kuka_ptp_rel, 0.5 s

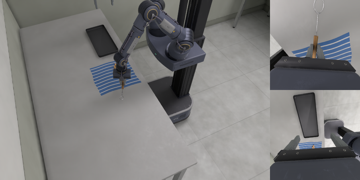R joints 39 10 35 92 -26 79 -90, 416 -350 330, 0 0 -100, -100 0 0, 110. L joints -26 52 -37 98 14 38 55, 492 200 77, 0 0 -100, 91 -42 0, 13. Torso joints 580. Base. Camera 753 1098 1195, -22 -57 -79, -92 38 -2

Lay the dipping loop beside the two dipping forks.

L: PTP_REL {A1 -16.01, A2 7.01, A3 -1.97, A4 -0.95, A5 7.97, A6 2.15, A7 25.26}
L: GRIP(0.0)
